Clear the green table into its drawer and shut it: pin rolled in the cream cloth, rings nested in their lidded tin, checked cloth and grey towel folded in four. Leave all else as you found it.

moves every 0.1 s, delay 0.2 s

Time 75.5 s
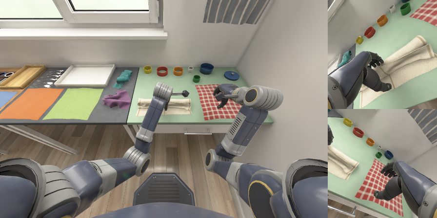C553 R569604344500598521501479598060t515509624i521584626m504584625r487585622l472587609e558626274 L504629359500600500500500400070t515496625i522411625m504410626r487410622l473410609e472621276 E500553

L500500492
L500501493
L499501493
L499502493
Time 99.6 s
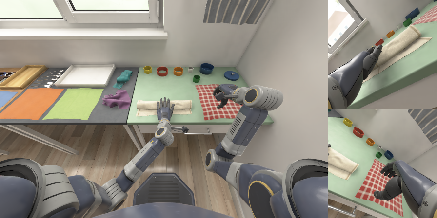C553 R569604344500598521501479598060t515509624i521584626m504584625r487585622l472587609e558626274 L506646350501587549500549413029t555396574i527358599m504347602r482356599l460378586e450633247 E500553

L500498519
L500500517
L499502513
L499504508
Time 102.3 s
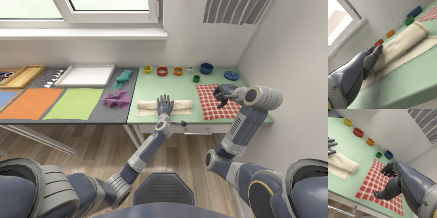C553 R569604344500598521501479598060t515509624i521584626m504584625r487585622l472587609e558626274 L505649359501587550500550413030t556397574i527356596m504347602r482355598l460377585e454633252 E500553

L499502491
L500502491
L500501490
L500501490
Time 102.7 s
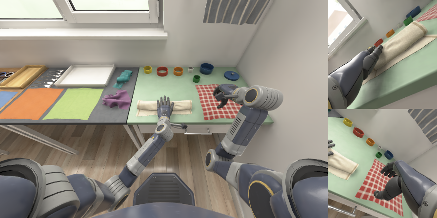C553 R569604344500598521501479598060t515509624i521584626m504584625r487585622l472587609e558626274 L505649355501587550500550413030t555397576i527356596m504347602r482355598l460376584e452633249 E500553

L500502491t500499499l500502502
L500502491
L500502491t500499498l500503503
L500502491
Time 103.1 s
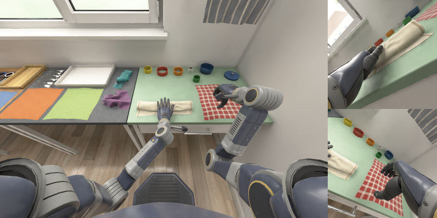C553 R569604344500598521501479598060t515509624i521584626m504584625r487585622l472587609e558626274 L505650352500587550499550413030t555397575i527356596m504347602r482355598l460375583e450633247 E500553

L500501491
L500501491t501500500
L499502491i499501501l500503503
L499502491l501503504
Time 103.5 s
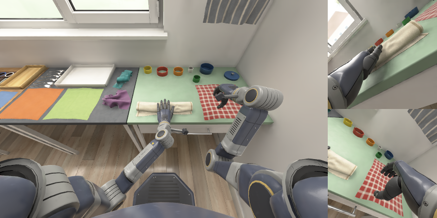C553 R569604344500598521501479598060t515509624i521584626m504584625r487585622l472587609e558626274 L505650349500587550499550413030t555396574i527356596m504347602r482355597l460376583e449633246 E500553

L500502491
L500502491l500503504
L499503491i500502503r500501501
L499503490
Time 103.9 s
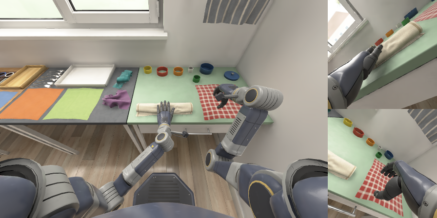C553 R569604344500598521501479598060t515509624i521584626m504584625r487585622l472587609e558626274 L506650345500587550499550413030t556396574i527355595m504347602r482354596l460378586e447633244 E500553

L499502492i499504504r500502503l500501501
L499502495i499504505r500503503l500499499
Li499504505r500503504l500498498
Li499504505r500504503l500498498
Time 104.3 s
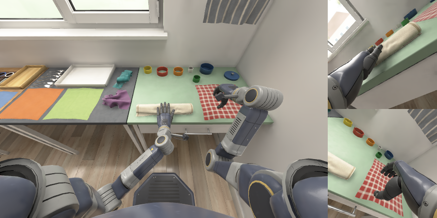C553 R569604344500598521501479598060t515509624i521584626m504584625r487585622l472587609e558626274 L505650342501586550499550414030t556396574i527355595m504346602r482353596l460379588e445633243 E500553

Li499505505r500504504l500499498
hold
Lr500504504
L500498500500500500500
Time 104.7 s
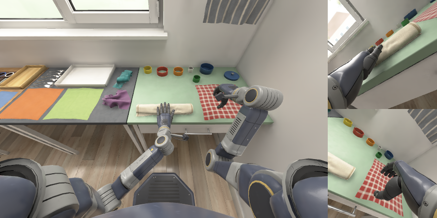C553 R569604344500598521501479598060t515509624i521584626m504584625r487585622l472587609e558626274 L505650342501586550499550414030t556396574i527356596m504347602r483355596l460378585e445633243 E500553

L500494500498500500500i500504505
L500491500i500504504r500502503
L499489504i500502502r500501502
L500488509i500499499r500498499
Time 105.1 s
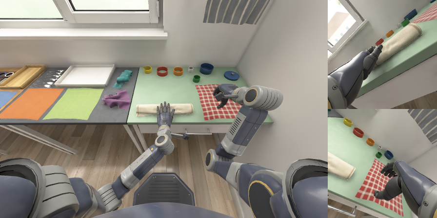C553 R569604344500598521501479598060t515509624i521584626m504584625r487585622l472587609e558626274 L505648342500587549499549413028t556396574i526359600m504347602r482358600l460378585e446633243 E500553

L500491516i500497497r500498497
L499496522i500497497
L499498526r500499498
L499498525r500499499
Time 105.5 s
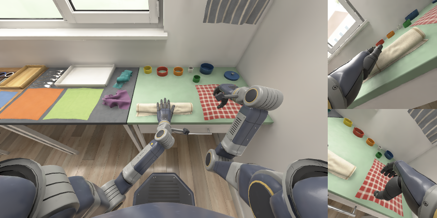C553 R569604344500598521501479598060t515509624i521584626m504584625r487585622l472587609e558626274 L505644349500587549499549413029t556396574i526358598m504347602r482356598l460378585e450633247 E500553

L500499522
L500502517
L499506510
L499508505
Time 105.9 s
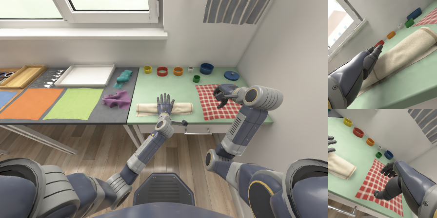C553 R569604343500598521501479598060t515509624i521584626m504584625r487585622l472587609e558626274 L506645359500587549499549413029t556396574i526357597m504347602r482355597l460378585e455632253 E500553

L499509502
L500508501
L499506500
hold
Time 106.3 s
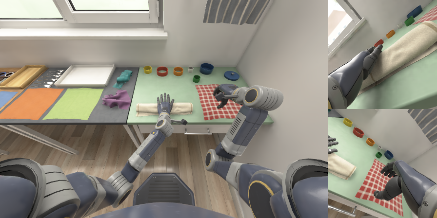C553 R569604343500598521501479598060t515509624i521584626m504584625r487585622l472587609e558626274 L506648361501587549499549413029t556396574i526357597m504347602r482355597l460378585e455632253 E500553

L499502499
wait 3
Lt500501502
L499502499
Lt499501502
Lt500501502
hold
Lt500501501
hold
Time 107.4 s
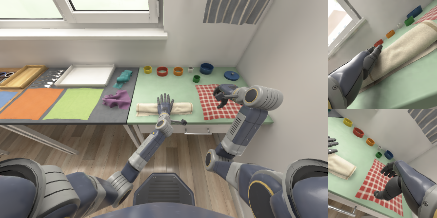C553 R569604344500598521501479598060t515509624i521584626m504584625r487585622l472587609e558626274 L506648361501587549500549413029t556396574i526357597m504347602r482355597l460378585e455632253 E500553

hold
L499502498
L499502496
L500503493t501501502
L500503492
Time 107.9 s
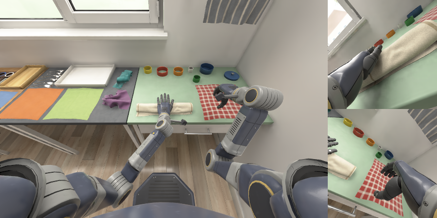C553 R569604344500598521501479598060t515509624i521584626m504584625r487585622l472587609e558626274 L506648361501587549500549413029t555396574i526357597m504347602r482355597l460378585e455632253 E500553

L499502492t501501502
L498502492t501501501
L498503492t502501501
L499503492
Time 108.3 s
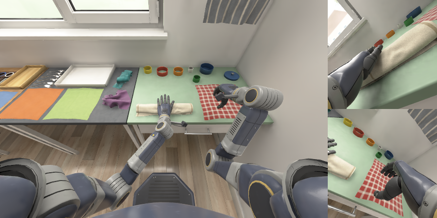C553 R569604344500598521501479598060t515509624i521584626m504584625r487585622l472587609e558626274 L506648358501587549500549413030t556396575i526357597m504347602r482355597l460378585e453633251 E500553

L499503492
L499503492t498500502
L499502492t496500502
L499502492t497500502
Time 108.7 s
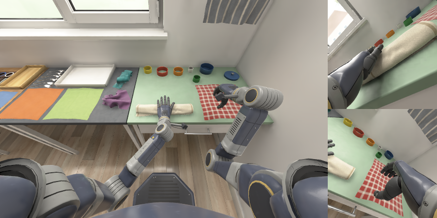C553 R569604344500598521501479598060t515509624i521584626m504584625r487585622l472587609e558626274 L506649355501587549500549413030t558397574i526357597m504347602r482355597l460378585e452633250 E500553

L499503492t499501501
L499502492
L499502492
L499502492
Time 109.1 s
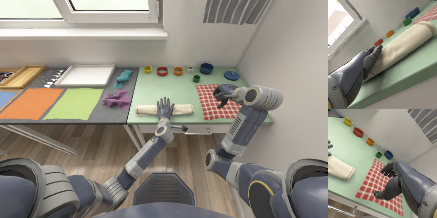C553 R569604344500598521501479598060t515509624i521584626m504584625r487585622l472587609e558626274 L506649352501587549500549413029t555396574i526357597m504347602r482355597l460378585e450633248 E500553

L499503492
L499503492
L499503492
L499503492
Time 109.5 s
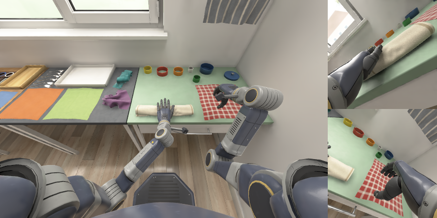C553 R569604344500598521501479598060t515509624i521584626m504584625r487585622l472587609e558626274 L506649349501587550500550413029t555396574i526357597m504347602r482355597l460378585e449633246 E500553

L499503492t499501503
L499503492
L499503492t500501503
L499503492
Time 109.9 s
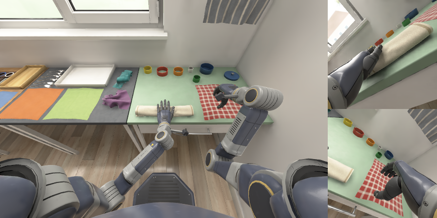C553 R569604344500598521501479598060t515509624i521584626m504584625r487585622l472587609e558626274 L506649346501587550500550413029t555396574i526357597m504347602r482355597l460378585e448633245 E500553

L499503492
L499503492
L499503492t501502502
L499502492
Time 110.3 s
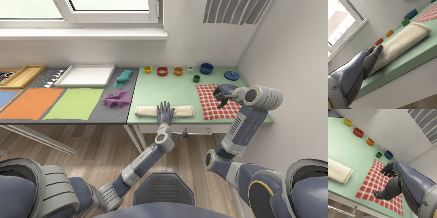C553 R569604344500598521501479598060t515509624i521584626m504584625r487585622l472587609e558626274 L506649343501587550500550413029t556396575i526357597m504347602r482355597l460377585e446633243 E500553

L499502492t500501501l500500501
L499502492
L499502492
L499502492l500502503
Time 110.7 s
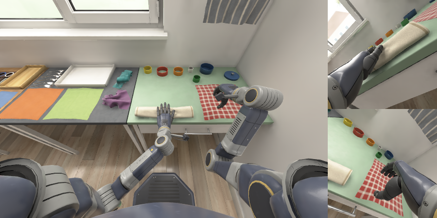C553 R569604344500598521501479598060t515509624i521584626m504584625r487585622l472587609e558626274 L505649340501587550499550413030t556397575i526357597m504347602r482355597l460375583e445633242 E500553

L500502493t500499499
L500502495l500503504
Ll499503503
hold
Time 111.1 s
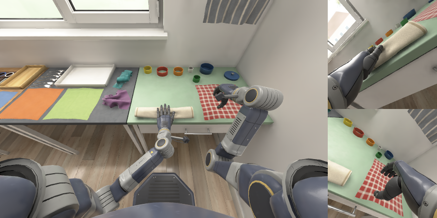C553 R569604344500598521501479598060t515509624i521584626m504584625r487585622l472587609e558626274 L505650338500587550499550413030t556397575i526357597m504347602r482355597l460375583e444633241 E500553

hold
hold
L499499499500500500500
L499497499499500499500l500502501
L499495499l500502501
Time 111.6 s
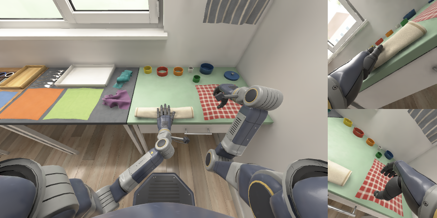C553 R569604344500598521501479598060t515509624i521584626m504584625r487585622l472587609e558626274 L505649338500586550499550414029t556396575i526357597m504347602r482355597l460376584e444633241 E500553

L499492500498499499500l500501499
L499490500l499499497
L499486501l499497496
L498482503l500497497
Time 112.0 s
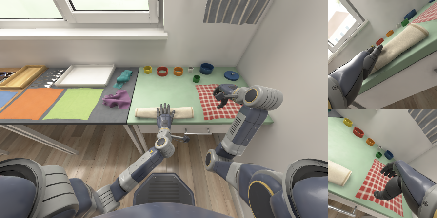C553 R569604344500598521501479598060t515509624i521584626m504584625r487585622l472587609e558626274 L505646338500587549500549413029t556396575i526357597m504347602r482355597l460380589e445633242 E500553

L496477505498500499500
L495474507496500500500l500498497
L494471508495500500500l500498498
L493470509495500500500
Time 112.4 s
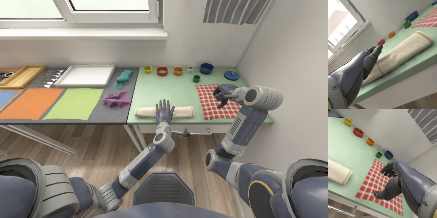C553 R569604344500598521501479598060t515509624i521584626m504584625r487585622l472587609e558626274 L504637341500589546500546411029t556396575i526357597m504347602r482355597l460378586e448633245 E500553

L490470512495500500500
L485471515494500500500
L480472518493500500500l499499498
L476474521492500500500
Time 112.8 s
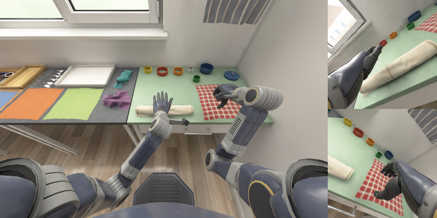C553 R569604344500598521501479598060t515509624i521584626m504584625r487585622l472587609e558626274 L500624346500592538500538408029t556396575i526357597m504347602r482355597l460377585e456632254 E500553

L473475523492500500500
L472476524492500500500l500499499
L472476524492500500500
L474477522493500500500l500498498
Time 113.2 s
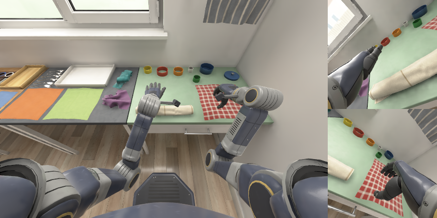C553 R569604343500598521501479598060t515509624i521584626m504584625r487585622l472587609e558626274 L489614356500596526500526404029t556396575i526357597m504347602r482355597l460378587e463627269 E500553

L484485513496500500500l500498498
L494494504
L499499499
hold
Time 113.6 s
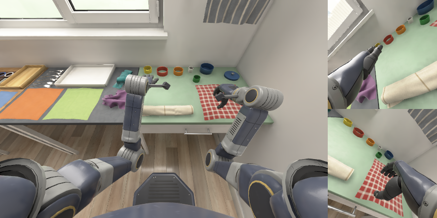C553 R569604343500598521501479598060t515509624i521584626m504584625r487585622l472587609e558626274 L482608362500598519499519402029t556396575i526357597m504347602r482355597l460376584e466622279 E500553

Ll500501501
hold
L500500499
L500500499
L500500499
hold
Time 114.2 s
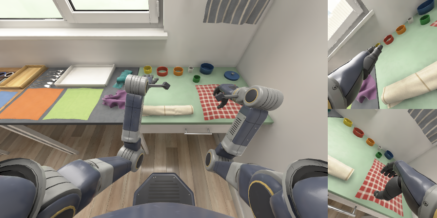C553 R569604343500598521501479598060t515509624i521584626m504584625r487585622l472587609e558626274 L482608362500598520500520402029t556396575i526357597m504347602r482355597l460377585e465622279 E500553

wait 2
Lt510508504i500504505m500502503r500501502
Lt522533520i499516515m501513511r501522517l501508508
Lt514562538i498525521m501530520r504574519l506541520
Lt480585544i498531521m502536519r507599483l515575502
Lt442586530m501532511r506576454l516571471
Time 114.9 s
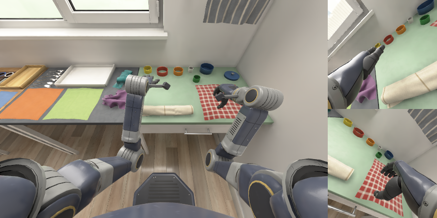C553 R569604343500598521501479598060t515509624i521584626m504584625r487585622l472587609e558626274 L482608362500598520500520402038t572414586i526367607m505355610r483369609l461382590e465622279 E500553

Lt446556512i499513506m501519504r504531455l505541459
Lt467529499l506510474
Lt487510497r500501493l504500489
Lr500500495l502500495
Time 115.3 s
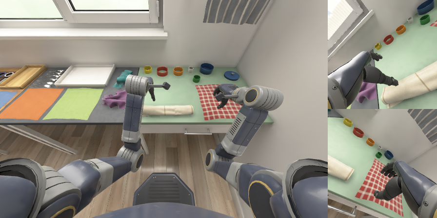C553 R569604343500598521501479598060t515509624i521584626m504584625r487585622l472587609e558626274 L482608362500598520500520402095t528502626i524392624m506391625r490460575l475461571e465622279 E500553

hold
Rt500497500i500505500m500503500r500497499 Lr500499498
Rt500490501i501512501m501509501r501479493l502489500
Rt500483500i502515500m502516501r502462475l505466492
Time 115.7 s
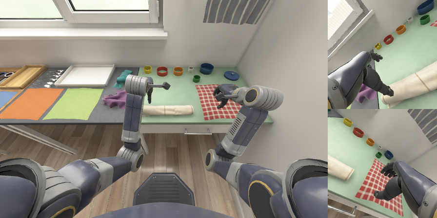C553 R569604343500598521501479598060t515509624i521584626m504584625r487585622l472587609e558626274 L482608362500598520500520402096t515512623i524394624m507393625r490460566l479461560e465622279 E500553

Rt500482499i502513499m502518500r502462457l507453468
Ri502510498m501513499r499477457l504467454
Rr500493474l501487463
Ri500503499r501499488l500501483
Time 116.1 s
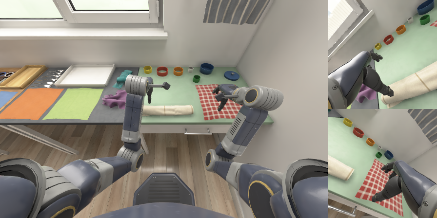C553 R569604343500598521501479598096t515491624i523602626m506602626r488543587l478543590e558626274 L482608362500598520500520402096t515512623i524394624m507393625r490460566l479461560e465622279 E500553

Rr501500495l501500496
Rr501501497l501500498
Rr501500498l501500498
R499496499e500496500 L499496499e502496500
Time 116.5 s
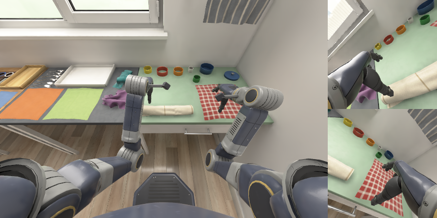C553 R569604343500598521501479598096t515488623i524606624m506606626r490540567l479538562e558626274 L482608362500598520500520402096t515512623i524394624m507393625r490460566l479461560e465622279 E500553

R499488499r500500499l500500498e500489500 L499489499e502489500
R500481499l500500499e500482501 L500481499e501481501
R500478499e500479501 L500478499e500479501
R499481499e500480499 L499481499e499480500
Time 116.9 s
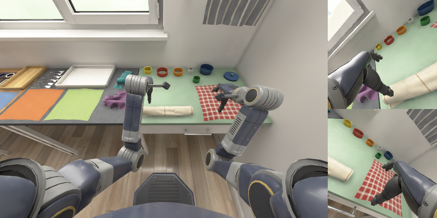C553 R569604343500598521501479598096t515488623i524606624m506606626r490540566l479539560e558627274 L482608362500598520500520402096t515512623i524394624m507393625r490460566l479461560e466623279 E500553

R499487499e500487498 L499488499e499487499
hold
hold
hold
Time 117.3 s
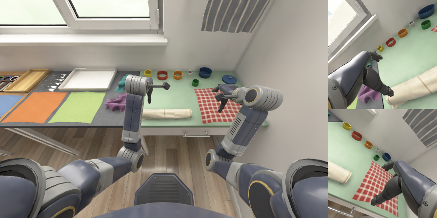C553 R569604343500598521501479598096t515488623i524606624m506606626r490540566l479539560e558627274 L482608362500598520500520402096t515512623i524394624m507393625r490460566l479461560e466622279 E500553

hold
hold
hold
B503498500
B511495500
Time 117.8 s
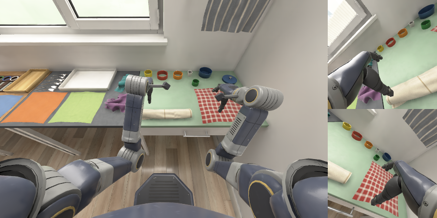C553 R569604343500598521501479598096t515488623i524606624m506606626r490540566l479539560e558626274 L482608362500598520500520402096t515512623i524394624m507393625r490460566l479461560e466622279 E500553

B522490500
B532485500
B541481500
B547478500
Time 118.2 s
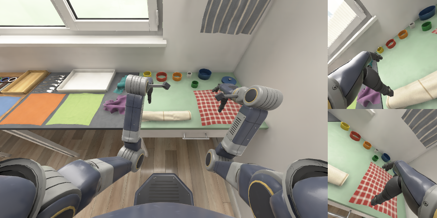C552 R570603344501598521501479598096t515488623i524606624m506606626r490540566l479539560e559626275 L482608363500598520500520402096t515512623i524394624m507393625r490460566l479461560e467622280 E500553

B552476501
B554474501
B554474500
B553475500
